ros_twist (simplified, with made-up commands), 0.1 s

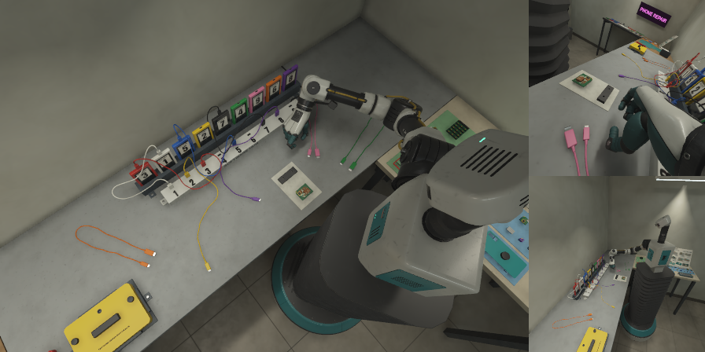R 339 -330 58, -21 25 -95, 36 92 16, 21, tips 16 22 106, 17 72 108, 6 44 74, -10 40 66, -21 39 60. Base. Camera 256 255 1143, 13 -35 -93, -93 -37 1

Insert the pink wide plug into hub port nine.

twist: {linear: {x: -0.155, y: -0.108, z: -0.070}, angular: {x: -0.14, y: 0.64, z: -0.16}}
gripper: {position: 0.021}
thumb: {thumb_x: 0.000, thumb_y: 0.000, thumb_z: 0.000}
index: {index_x: 0.000, index_y: 0.000, index_z: 0.000}
middle: {middle_x: 0.000, middle_y: 0.000, middle_z: 0.000}
ring: {ring_x: 0.000, ring_y: 0.000, ring_z: 0.000}
little: {little_x: 0.000, little_y: 0.000, little_z: 0.000}
cmd_vel: {linear: {x: 0.000, y: 0.000}, angular: {z: 0.00}}
